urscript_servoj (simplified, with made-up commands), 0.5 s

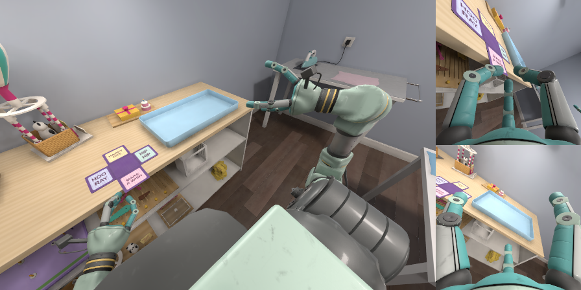R joints 7 47 69 138 -120 107 -121, 344 -428 299, 94 31 -12, 31 -95 2, 142, tips 0 -82 147, 71 41 147, -71 41 147. L joints 10 36 -51 134 -23 -48 -107, 452 60 39, 88 -47 0, 0 0 100, 22, tips 0 19 147, 16 -9 146, -17 -9 146. Torso joints 253. Base. Head -38 44. Camera 88 -52 493, 57 -45 -69, -62 -79 0
right: servoj([0.1139, 0.8252, 1.2089, 2.4081, -2.0961, 1.8623, -2.1037])
right: rq_move(0)
right: set_thumb([0.000, -0.082, 0.147])
right: set_index([0.071, 0.041, 0.147])
right: set_middle([-0.071, 0.041, 0.147])
left: servoj([0.1784, 0.6231, -0.8893, 2.3467, -0.3934, -0.8318, -1.8663])
left: rq_move(216)
left: set_thumb([0.000, 0.019, 0.147])
left: set_index([0.016, -0.009, 0.146])
left: set_middle([-0.017, -0.009, 0.146])
set_torso([0.253])
set_base([0.000, 0.000, 0.0000])
set_head([-0.6660, 0.7608])

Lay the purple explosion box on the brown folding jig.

right: servoj([0.1139, 0.8252, 1.2081, 2.4076, -2.0965, 1.8618, -2.1039])
left: servoj([0.1245, 0.5787, -0.8669, 2.1961, -0.5767, -0.6743, -1.8029])
left: rq_move(215)
left: set_thumb([0.000, 0.019, 0.146])
set_base([0.000, 0.000, -0.0001])
